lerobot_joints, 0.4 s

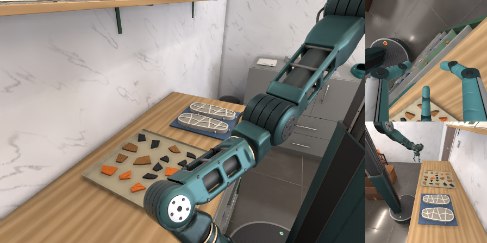R joints -45 49 36 33 -108 57, 390 391 108, 0 0 -100, 99 -13 0, 69, tips 0 -43 153, 37 21 153, -37 21 153. Torso joints 780. Base. Camera 416 602 622, 9 -85 -51, -99 -11 1
{"j1.pos": -45.1, "j2.pos": 49.1, "j3.pos": 35.6, "j4.pos": 32.6, "j5.pos": -108.4, "j6.pos": 56.8, "grip.pos": 47, "thumb_x.pos": 0.0, "thumb_y.pos": -43.2, "thumb_z.pos": 152.7, "index_x.pos": 37.1, "index_y.pos": 21.4, "index_z.pos": 152.7, "middle_x.pos": -37.2, "middle_y.pos": 21.5, "middle_z.pos": 152.7, "t1.pos": 780.5, "forward.pos": 0.0, "left.pos": 0.0, "turn_left.pos": 0.0}

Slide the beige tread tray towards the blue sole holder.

{"j1.pos": -43.5, "j2.pos": 47.5, "j3.pos": 38.5, "j4.pos": 34.8, "j5.pos": -109.4, "j6.pos": 59.7, "grip.pos": 47, "thumb_x.pos": 0.0, "thumb_y.pos": -43.7, "thumb_z.pos": 153.1, "index_x.pos": 37.6, "index_y.pos": 21.3, "index_z.pos": 152.7, "middle_x.pos": -37.7, "middle_y.pos": 21.3, "middle_z.pos": 152.8, "t1.pos": 780.4, "forward.pos": 0.2, "left.pos": 0.0, "turn_left.pos": 0.0}
